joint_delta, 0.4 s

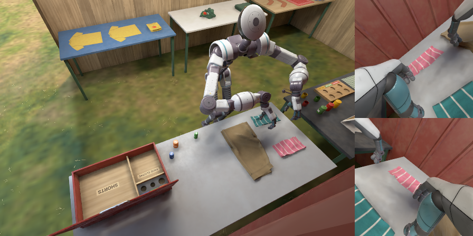R joints 91 40 -81 123 37 -83 72, 635 -20 128, 0 -1 -100, 98 18 0, 81, tips 21 7 153, 30 109 155, 6 109 154. L joints 68 61 -53 125 43 -72 48, 644 232 128, 0 0 -100, -99 17 0, 82, tips 22 -7 153, 30 -109 155, 6 -109 154. Torso joints 469. Base. Camera 1200 -1077 1369, -57 25 -78, 39 92 0

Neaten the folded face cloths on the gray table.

R503511498512519541442496t500502500i500498500m500498500 L518490496460553544399496t500497500i500501500m500501500 B500500500
